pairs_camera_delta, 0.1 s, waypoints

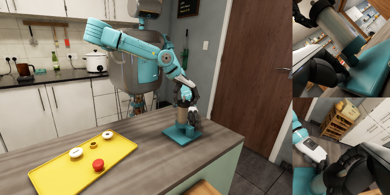R 177 21 676, -1 93 36, 100 4 -7, 52, tips 15 10 124, 24 76 126, 7 77 125. L 234 155 741, -3 95 -30, 2 30 95, 0, tips 13 -48 122, 22 -51 126, 4 -51 127. Base. Camera 437, 1 -93 -36

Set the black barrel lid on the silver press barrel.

R: position x=+0 y=+2 z=-2 rotation rx=-0.1 ry=+36.9 rz=+14.4 grip=-14 thumb thumb_x=+1 thumb_y=+21 thumb_z=-3 index index_x=-1 index_y=-10 index_z=-2 middle middle_x=+0 middle_y=-11 middle_z=-3 | L: position x=+2 y=+5 z=+3 rotation rx=+1.0 ry=-0.4 rz=+0.1 thumb thumb_x=+3 thumb_y=+1 thumb_z=+1 index index_x=-1 index_y=+8 index_z=-3 middle middle_x=+1 middle_y=+5 middle_z=-2 | base forward=+0 left=+0 turn_left=+0.0
